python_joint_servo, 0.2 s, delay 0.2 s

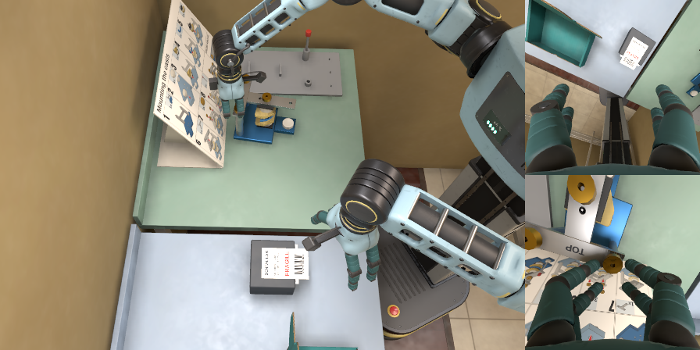R joints -64 139 7 65 -30 50 91, 511 -494 146, 0 0 -100, 28 96 0, 32, tips 18 -24 131, 19 24 131, -19 21 130, -19 -22 130. L joints 109 13 -94 70 -73 97 -33, 519 32 386, 0 0 -100, 0 -100 0, 112, tips 19 66 131, 19 -66 131, -19 -66 131, -19 66 131. Torso joints 851. Camera 774 197 1139, -22 -42 -88, -90 43 2
right.servo_j([-1.125, 2.424, 0.120, 1.126, -0.527, 0.880, 1.590])
right.gripper.move(0.032)
right.move_thumb(0.018, -0.024, 0.131)
right.move_index(0.019, 0.024, 0.131)
right.move_middle(-0.019, 0.021, 0.130)
right.move_ring(-0.019, -0.022, 0.130)
left.servo_j([1.896, 0.233, -1.638, 1.225, -1.277, 1.685, -0.573])
left.gripper.move(0.112)
left.move_thumb(0.019, 0.066, 0.131)
left.move_index(0.019, -0.066, 0.131)
left.move_middle(-0.019, -0.066, 0.131)
left.move_ring(-0.019, 0.066, 0.131)
torso.move(0.851)

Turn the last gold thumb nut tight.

right.servo_j([-1.131, 2.418, 0.131, 1.120, -0.541, 0.884, 1.664])
right.gripper.move(0.028)
right.move_thumb(0.018, -0.021, 0.131)
right.move_index(0.019, 0.021, 0.131)
right.move_middle(-0.019, 0.020, 0.131)
right.move_ring(-0.019, -0.020, 0.131)
left.servo_j([1.895, 0.234, -1.639, 1.227, -1.278, 1.683, -0.572])
torso.move(0.852)
